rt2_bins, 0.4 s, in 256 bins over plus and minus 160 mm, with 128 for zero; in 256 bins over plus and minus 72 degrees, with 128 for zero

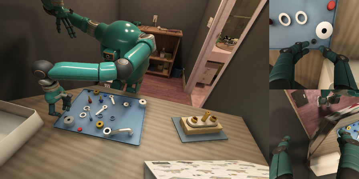R 291 -241 310, 0 0 -100, 0 100 0, 126, tips 0 -75 146, 12 74 147, -12 74 147. L 600 90 61, 1 1 -100, 94 34 1, 26, tips 0 21 145, 12 -21 147, -12 -21 147. Base. Camera 753 580 545, -67 -39 -63, -55 83 7

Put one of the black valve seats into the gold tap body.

0 128 128 128 128 128 128 0 128 128 128 128 128 128 128 128 128 128 126 102 128 128 128 203 128 128 128 128 128 128 128 128 128 128 128 128
